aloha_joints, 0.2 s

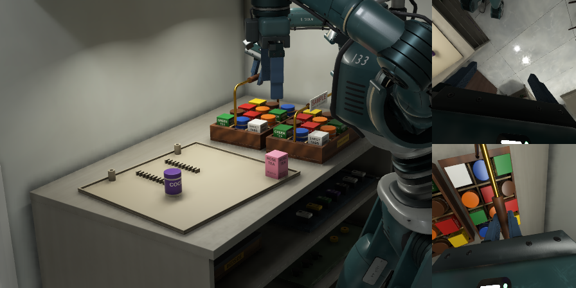R joints 79 116 -84 91 -90 70 -75, 246 -702 180, 23 -19 -95, 74 -60 30, 17. L joints 148 57 -108 106 -51 111 -128, 334 269 437, 0 0 -100, 0 100 0, 110. Torso joints 435. Base. Camera 505 1489 776, -5 -94 -35, -100 7 -3
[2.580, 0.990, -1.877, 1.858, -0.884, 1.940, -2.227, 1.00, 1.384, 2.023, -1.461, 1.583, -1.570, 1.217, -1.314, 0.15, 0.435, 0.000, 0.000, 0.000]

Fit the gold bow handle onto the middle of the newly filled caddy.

[2.580, 0.990, -1.877, 1.859, -0.884, 1.940, -2.227, 1.00, 1.381, 2.022, -1.478, 1.583, -1.570, 1.198, -1.313, 0.00, 0.435, 0.000, 0.000, 0.000]
